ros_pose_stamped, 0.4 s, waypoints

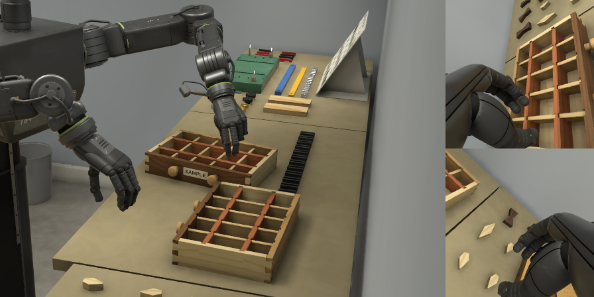R 522 -254 218, 0 1 -100, 96 27 0, 39, tips 13 14 104, 18 65 106, 3 65 105, -10 65 103, -23 67 91. L 509 177 162, 14 8 -99, -72 69 -5, 27, tips 12 -19 104, 20 -59 105, 5 -59 106, -8 -34 56, -18 -33 50. Base. Camera 1162 -1037 720, -45 81 -38, 87 50 4
right_pose: {position: {x: 0.5223, y: -0.2540, z: 0.2175}, orientation: {x: -0.603, y: -0.798, z: -0.002, w: 0.001}}
right_gripper: {position: 0.0386}
right_thumb: {thumb_x: 0.0125, thumb_y: 0.0136, thumb_z: 0.1043}
right_index: {index_x: 0.0178, index_y: 0.0648, index_z: 0.1056}
right_middle: {middle_x: 0.0029, middle_y: 0.0650, middle_z: 0.1054}
right_ring: {ring_x: -0.0105, ring_y: 0.0655, ring_z: 0.1026}
right_little: {little_x: -0.0230, little_y: 0.0671, little_z: 0.0913}
left_pose: {position: {x: 0.5093, y: 0.1773, z: 0.1619}, orientation: {x: -0.393, y: 0.916, z: 0.008, w: 0.080}}
left_gripper: {position: 0.0269}
left_thumb: {thumb_x: 0.0123, thumb_y: -0.0194, thumb_z: 0.1045}
left_index: {index_x: 0.0200, index_y: -0.0592, index_z: 0.1052}
left_middle: {middle_x: 0.0050, middle_y: -0.0588, middle_z: 0.1055}
left_ring: {ring_x: -0.0080, ring_y: -0.0338, ring_z: 0.0557}
left_little: {little_x: -0.0181, little_y: -0.0329, little_z: 0.0499}
base: {forward: 0.0000, left: 0.0000, turn_left: 0.000}

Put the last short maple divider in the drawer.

right_pose: {position: {x: 0.5224, y: -0.2542, z: 0.2175}, orientation: {x: -0.603, y: -0.798, z: -0.002, w: 0.001}}
right_thumb: {thumb_x: 0.0124, thumb_y: 0.0138, thumb_z: 0.1043}
right_index: {index_x: 0.0178, index_y: 0.0651, index_z: 0.1056}
right_middle: {middle_x: 0.0029, middle_y: 0.0641, middle_z: 0.1054}
right_ring: {ring_x: -0.0104, ring_y: 0.0655, ring_z: 0.1025}
left_pose: {position: {x: 0.5089, y: 0.1788, z: 0.1627}, orientation: {x: -0.397, y: 0.914, z: 0.008, w: 0.079}}
left_gripper: {position: 0.0272}
left_thumb: {thumb_x: 0.0124, thumb_y: -0.0195, thumb_z: 0.1045}
left_index: {index_x: 0.0200, index_y: -0.0587, index_z: 0.1052}
left_ring: {ring_x: -0.0080, ring_y: -0.0339, ring_z: 0.0559}
left_little: {little_x: -0.0180, little_y: -0.0329, little_z: 0.0500}
base: {forward: 0.0000, left: 0.0001, turn_left: 0.000}
